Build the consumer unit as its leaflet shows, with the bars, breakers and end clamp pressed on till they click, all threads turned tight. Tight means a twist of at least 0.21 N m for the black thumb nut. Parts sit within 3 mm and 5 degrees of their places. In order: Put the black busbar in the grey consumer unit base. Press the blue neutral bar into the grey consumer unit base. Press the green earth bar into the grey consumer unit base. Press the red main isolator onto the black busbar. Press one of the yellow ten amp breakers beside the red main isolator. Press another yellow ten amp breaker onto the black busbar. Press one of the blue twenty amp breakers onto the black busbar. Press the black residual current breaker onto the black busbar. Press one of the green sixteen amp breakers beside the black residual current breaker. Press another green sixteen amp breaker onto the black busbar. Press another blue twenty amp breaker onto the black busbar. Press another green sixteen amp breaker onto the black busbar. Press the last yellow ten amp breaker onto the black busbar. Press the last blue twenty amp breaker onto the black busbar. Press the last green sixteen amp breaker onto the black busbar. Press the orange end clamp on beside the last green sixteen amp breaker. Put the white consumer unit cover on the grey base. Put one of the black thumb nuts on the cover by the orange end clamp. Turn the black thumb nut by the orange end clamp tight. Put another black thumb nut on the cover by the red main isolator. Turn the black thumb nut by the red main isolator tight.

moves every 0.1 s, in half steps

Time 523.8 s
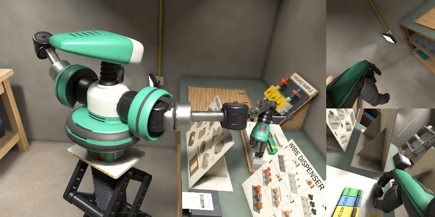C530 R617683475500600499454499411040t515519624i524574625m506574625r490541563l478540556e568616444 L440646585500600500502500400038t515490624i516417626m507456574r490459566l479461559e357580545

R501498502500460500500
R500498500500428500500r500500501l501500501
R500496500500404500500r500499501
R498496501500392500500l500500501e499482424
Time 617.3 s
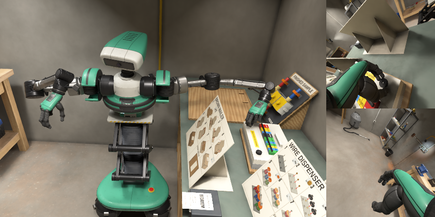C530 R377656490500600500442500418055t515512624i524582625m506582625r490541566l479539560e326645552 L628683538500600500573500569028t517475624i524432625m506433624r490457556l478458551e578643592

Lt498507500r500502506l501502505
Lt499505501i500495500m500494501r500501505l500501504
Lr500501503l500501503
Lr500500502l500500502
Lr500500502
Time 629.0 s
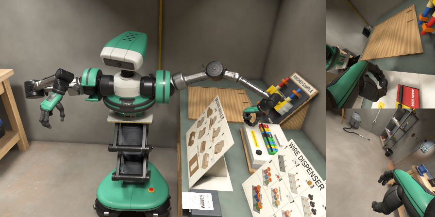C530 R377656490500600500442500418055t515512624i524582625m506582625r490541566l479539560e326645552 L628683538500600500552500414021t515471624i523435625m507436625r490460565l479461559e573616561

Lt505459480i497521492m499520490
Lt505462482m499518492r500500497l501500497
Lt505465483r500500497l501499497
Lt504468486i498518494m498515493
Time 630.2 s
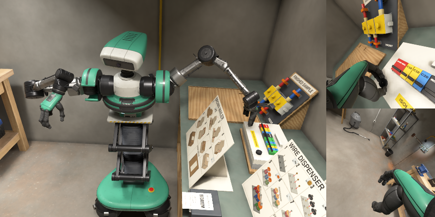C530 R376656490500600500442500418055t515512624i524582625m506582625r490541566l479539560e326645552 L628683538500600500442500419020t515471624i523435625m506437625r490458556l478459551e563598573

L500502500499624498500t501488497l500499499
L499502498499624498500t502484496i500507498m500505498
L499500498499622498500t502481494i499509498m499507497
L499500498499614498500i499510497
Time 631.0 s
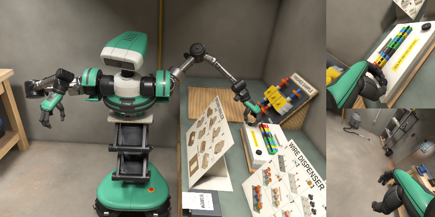C530 R377656490500600500442500418055t515512624i524582625m506582625r490541566l479539560e326645552 L628683539501600501416500554019t515469624i524434625m505437625r490457556l478458551e554606611

L498500496500584500500
L498500496500588500500
L498498496498594501500t502482495i499511497m500509497
L498498496499604503500t503480493m499509496
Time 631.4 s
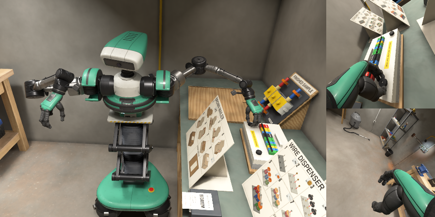C530 R377656490500600500442500418055t515512624i524582625m506582625r490541566l479539560e326645552 L628683539501600500463500593019t514470624i524435625m506437625r489457556l478458551e560628620

L498498496500618500500t503479493i498512496m499510496
L498500496500626500500t503480494i498511497
L500498496500626500500t502481494m500508497
L500498496500614500500t502482494i499510497
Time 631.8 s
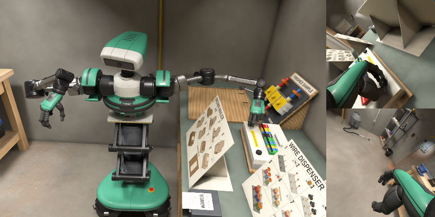C530 R377656490500600500442500418055t515512624i524582625m506582625r490541566l479539560e326645552 L629683538501600500545500589018t516470624i524435625m506438624r489457556l478458551e572641605

L498500496500598500500t501484495i499509497m500506498e545496394
L498500496501564502500t500486496m500505499
L497500499501530502500i499508498
Lt500487496m500504498
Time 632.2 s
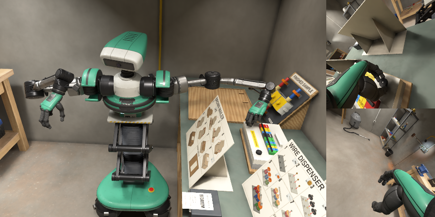C530 R377656490500600500442500418055t515512624i524582625m506582625r490541566l479539560e326645552 L628683538501600499575500566019t516470624i524435625m506438625r489457556l478458551e578641591

Li499507498
L499500498t500490498i499506499m500503499
Lt500496499i499502499m500501500
Lt501500500i500499500m500500501
Lt500501500m500499500
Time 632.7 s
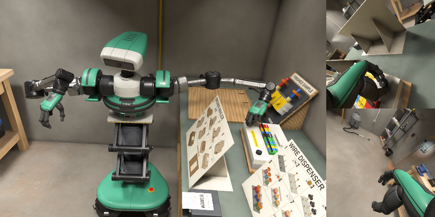C530 R377656490500600500442500418055t515512624i524582625m506582625r490541566l479539560e326645552 L628683538500600500575500566022t516472624i524434625m506437625r489457556l478458551e578641590

L500500500t500501500i500498500m500498500
Lt500501500i500497500m500497500
Lt500504500i500495500m500495500
Lt499509500i500493500m500490500r500500503l500501501
Lt499507500r500502506l501502505
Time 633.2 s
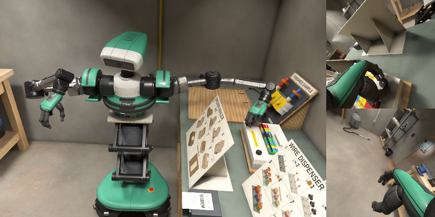C530 R377656490500600500442500418055t515512624i524582625m506582625r490541566l479539560e326645552 L628683538500600500575500566032t516477624i524429625m506431625r490457557l478458551e578641590

Lr500501504l501502504
Lr500502506l501501506
hold
Ll500501504
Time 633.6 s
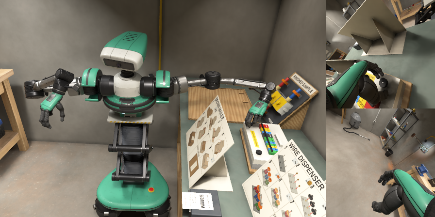C530 R377656490500600500442500418055t515512624i524582625m506582625r490541566l479539560e326645552 L628683538500600500575500566040t515481624i524426625m506426625r490459564l479460557e578641590

Lr500500502l500500502
L500498500500498500500
L500498500500472500500r500500501
L498498501501440502500
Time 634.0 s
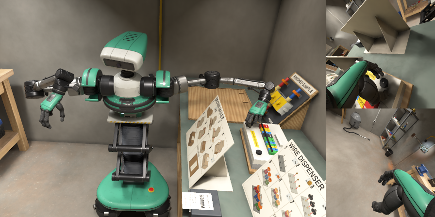C530 R377656490500600500442500418055t515512624i524582625m506582625r490541566l479539560e326645552 L629683538500600500567500575040t515481624i524426625m506426625r490459566l478461559e577641592

L498498505501408502500
L496496505501390502500
L495496503500380500500
L496496500498376501500
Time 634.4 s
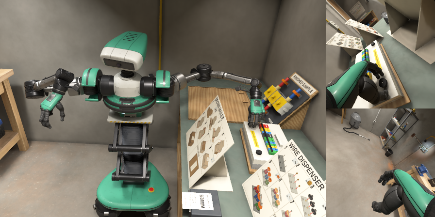C530 R377656490500600500442500418055t515512624i524582625m506582625r490541566l479539560e326645552 L628683539500600502496498600040t515481624i524426625m506426625r490459566l478461559e568637612

L496496500498384501500
L497498499498394501500e446392518
L496498497498404501500
L496500497498416501500
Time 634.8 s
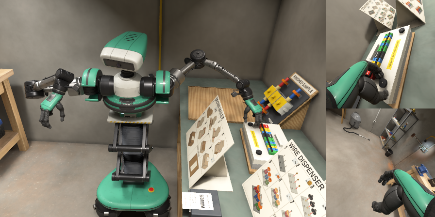C530 R377656490500600500442500418055t515512624i524582625m506582625r490541566l479539560e326645552 L627683539500600501431499572040t515481624i524426625m506426625r490459566l478461559e557617617

L499500498500424500500e481414458
L500500500500422500500e493448461
L502500499498414501500e503462458
L500500500499408503500
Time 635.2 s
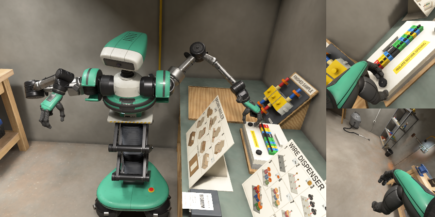C530 R377656490500600500442500418055t515512624i524582625m506582625r490541566l479539560e326645552 L627683538500600500405500532040t515481624i524426625m506426625r490459566l478461559e554603608

L501500497501398502500
L501500497501386502500
L502502499501378502500
L503502501501376502500
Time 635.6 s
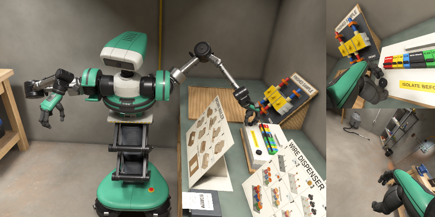C530 R376656490500600500442500418055t515512624i524582625m506582625r490541566l479539560e326645552 L628682538500600500414500448040t515481624i524426625m506426625r490459566l478461559e560599592

L503502501501376502500
L500502500501376502500
L499502498500388504500
L499502498500404504500
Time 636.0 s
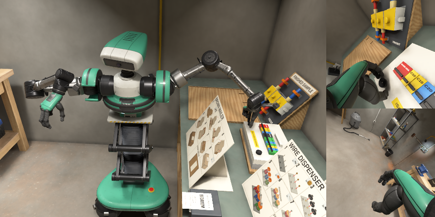C530 R377656490500600500442500418055t515512624i524582625m506582625r490541566l479539560e326645552 L628683538500600500479500402040t515481624i524426625m506426625r490459566l478461559e569606575

L499500498499438503500
L498500501
L498498501500496500500
hold
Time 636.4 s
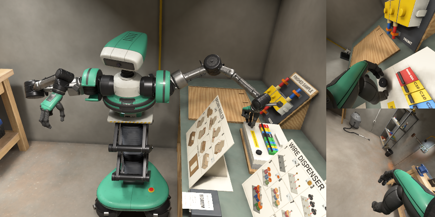C530 R377656490500600500442500418055t515512624i524582625m506582625r490541566l479539560e326645552 L628683538500600500498500400040t515481624i524426625m506426625r490459566l478461559e572611571

L500500500t500498500i500501500m501501500
L501502502t500493500i500507500m501507500
L499504503t500488500i500511500m500512500
Lt500492500i500508500m500508500
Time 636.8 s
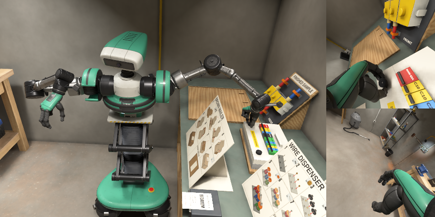C530 R377656490500600500442500418055t515512624i524582625m506582625r490541566l479539560e326645552 L628683538500600500498500400028t515475624i524432625m507432625r490459566l478461559e572611572

Lt501490498i499504499m500505498r500500499
Lt503472489i498513495m499512494r500500497l501500498
L500500500500502500500t506456477i497522491m499520490
L501498502500524500500i497522491r500500497l501499497
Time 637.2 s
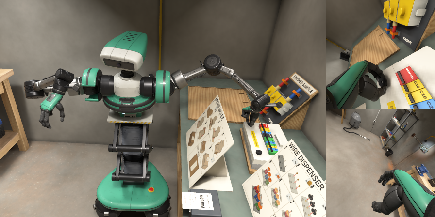C530 R377656490500600500442500418055t515512624i524582625m506582625r490541566l479539560e326645552 L627683538500600500496500400017t515469623i524435625m507438624r490459563l479461558e572611572

L501498502499554498500t505466484i497518493m499514493r500500497
L503498501499582498500t505465483i497520493m498516493l501500498
L503498501499596498500i497520493m498515493r500500497l500500498
L503498501499602498500t504470486i497517494m500512494l500500498
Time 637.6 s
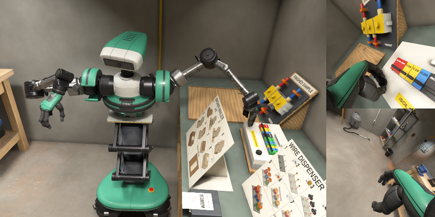C530 R376656490500600500442500418055t515512624i524582625m506582625r490541566l479539560e326645552 L627683538500600500442500418017t515469623i524435625m505438624r490459560l479460555e567604580

L503498501499602498500t505469486m500513494r500499497l500500498e458466568
L500498500499606498500t505468485i497518493r500499497l500499498e463488586
L499498498499612498500t504469486m500512495l500499498
L499498498497614499500t503470487i499517494r500499498l500499498e468520600
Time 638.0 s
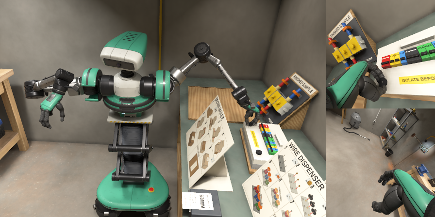C530 R377656490500600500442500418055t515512624i524582625m506582625r490541566l479539560e326645552 L627684539500600500402500481017t515469623i522435625m506438624r490459557l478459552e560601596

L499498498499614498500t503471487
L498498496499606498500
L498498496499592498500t503472488m500511495r500499499
L497498495497562499500
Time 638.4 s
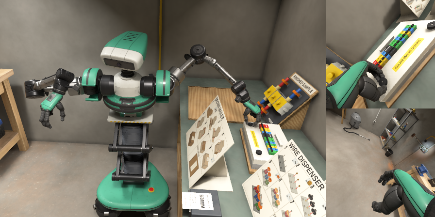C530 R377656490500600500442500418055t515512624i524582625m506582625r490541566l479539560e326645552 L628684539500600501412500547017t517469623i524434625m506438624r490458556l478459551e555608612

L497498495497530499500
Lt500472488
hold
hold
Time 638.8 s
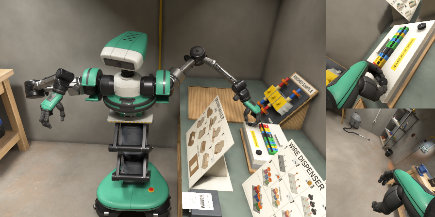C530 R377656490500600500442500418055t515512624i524582625m506582625r490541566l479539560e326645552 L628684539500600500415500553017t518469623i524434625m506438624r490457556l478459551e555611615

L496498493501524502500
L496498493500556500500
L496496493500576500500
L495496494498560501500
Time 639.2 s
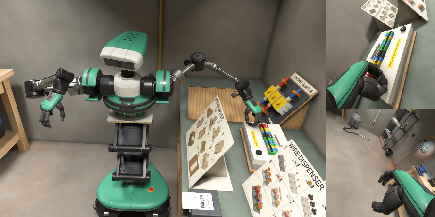C530 R377656490500600500442500418055t515512624i524582625m506582625r490541566l479539560e326645552 L628684539501600501440500580017t519469623i524434625m506439623r490457556l478459551e557622619

L494496492498530501500t497472488m500509496
hold
Lt494471487i498518493
L492496493501504502500
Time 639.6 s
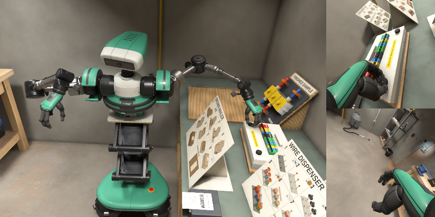C530 R377656490500600500442500418055t515512624i524582625m506582625r490541566l479539560e326645552 L628684539501600500445501583017t520469623i524434625m506440623r490457556l478459551e558626620

L492496493501536502500
L495496494501576502500
L494496492498580501500t494470486i498520493
L492496493498548501500
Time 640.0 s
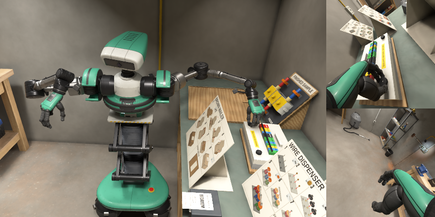C530 R377656490500600500442500418055t515512624i524582625m506582625r490541566l479539560e326645552 L629684539501600500482500598016t520468623i525434625m506441623r490457556l478459551e563636618

Lt493469486i497521493
Li496520493
Lt492471487
L492496493501524502500t491471487i497519493m501507497
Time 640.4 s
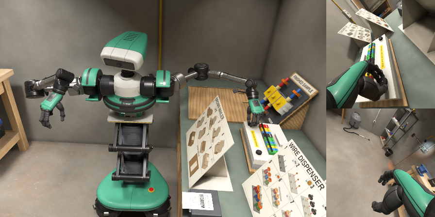C530 R377656490500600500442500418055t515512624i524582625m506582625r490541566l479539560e326645552 L629684539501600500485500599016t520468623i524434625m505441623r490457556l478459551e564637617

L493496495501558502500
L492496493501566502500
L492496493501542502500t490472487m501506497
hold
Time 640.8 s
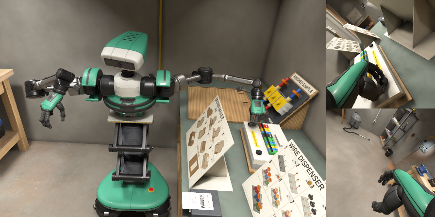C530 R377656490500600500442500418055t515512624i524582625m506582625r490541566l479539560e326645552 L629684539501600500515500599014t513467623i524433625m506443623r490457556l478459551e569641611

Lt497472488i497523492m500506498
Lt512476491i497519495m500508497
L487492502501518502500t514485496i498515496m500505498
L488494504501542502500t513488497i498513496m500503498
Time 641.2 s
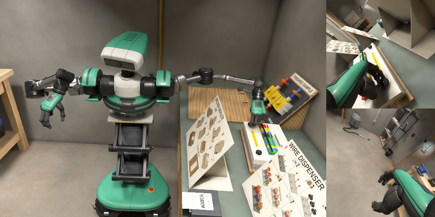C530 R377656490500600500442500418055t515512624i524582625m506582625r490541566l479539560e326645552 L630684538501600500520500598002t504458620i524436625m506446623r490457556l478459551e570641609

L487496502501548502500t512494499i499511497m500501499
L487496502501530502500t511497501i499509498m500498501
Lt509499501i499507499m500495502
L487496505504504503500t508500501i499506499m500494503
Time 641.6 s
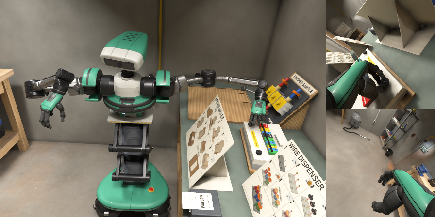C530 R377656490500600500442500418055t515512624i524582625m506582625r490541566l479539560e326645552 L630684538501600499540501592007t506462622i524436626m506446623r490457556l478459551e573642604

Lt508501501i500505499m501494502r500500501
Lt508501501i500504499r500500502l501500502
Lt504499501i500501500m500501500r500500501l500500501
Lt501498500i500499500m499503499r500500499l500500499
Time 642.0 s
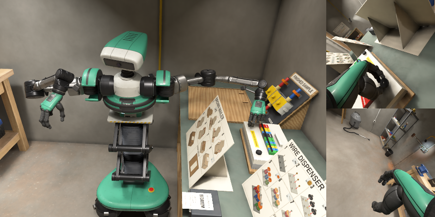C530 R377656490500600500442500418055t515512624i524582625m506582625r490541566l479539560e326645552 L629684538501600499541500591012t505466623i524436626m506441625r490457557l478459552e573642603

Lt501498499i500498500m499502499l500500499
Lt502500499i500498500m500500499
Lt503501500i499497500m500499499
Lt503502500i499497500m500499499
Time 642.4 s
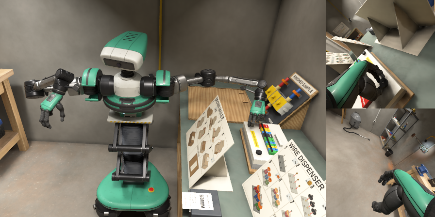C530 R377656490500600500442500418055t515512624i524582625m506582625r490541566l479539560e326645552 L629684538501600500541500591015t504466622i523433626m506440624r490458556l478459551e573642604

Lt507510501i500493499m500490500r500501503l500501501
Lt510518502i500490499m500482501r500501504l501502505
Lt512519502i500493500m501483501r500502507l500501504
Lt507511501i500497500m501492501
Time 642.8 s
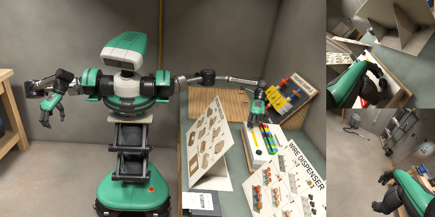C530 R377656490500600500442500418055t515512624i524582625m506582625r490541566l479539560e326645552 L628684538500600500541500591046t515484624i523424626m506423625r490459562l478460555e573642604

Lt502501500m501500500r500500504l500500502
Lt499497500r500500502
Lm500501500r500500502
Lr500500502l500500502
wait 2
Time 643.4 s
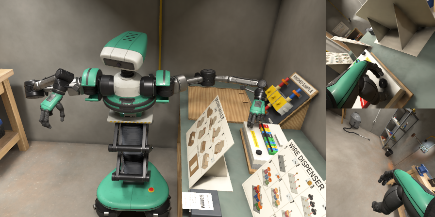C530 R377656490500600500442500418055t515512624i524582625m506582625r490541566l479539560e326645552 L628684538500600500541500591043t515483624i523424625m507424625r490460566l478460558e573642604

L501498502500468500500t500497500i500502500m500501500l501501501
L502496504500434500500t501488499i500506499m500505499r500500498l501500500
L499494507501404502500t500496500i500502500m500502500r499500500l501500501
L497494504501390502500t500502500i500499500r500500501
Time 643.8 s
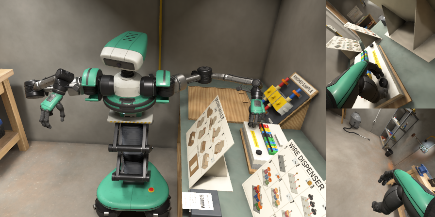C530 R377656490500600500442500418055t515512624i524582625m506582625r490541566l479539560e326645552 L628683539500600501504499600032t516475624i523428625m507427624r490459565l479461559e567640613

L496496500500390500500
L495500498497398499500
L496502497498406501500
L497502499498414501500
